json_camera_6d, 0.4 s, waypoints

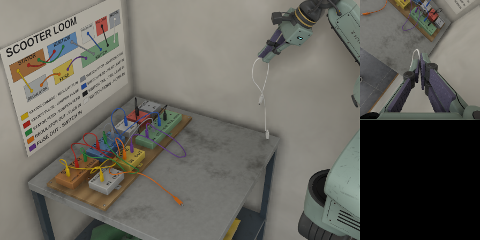R 254 -186 1233, -49 55 68, -13 -82 56, 2. Base. Camera 892, -1 -83 -56
{"arm": {"position": [0.254, -0.186, 1.233], "rotation": [-0.864, -0.186, -0.467, -0.128, -0.816, 0.563], "gripper": 0.002}, "base": [0.000, 0.000, 0.000]}

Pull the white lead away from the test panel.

{"arm": {"position": [0.254, -0.186, 1.233], "rotation": [-0.865, -0.184, -0.467, -0.128, -0.819, 0.560], "gripper": 0.000}, "base": [0.000, 0.000, 0.000]}
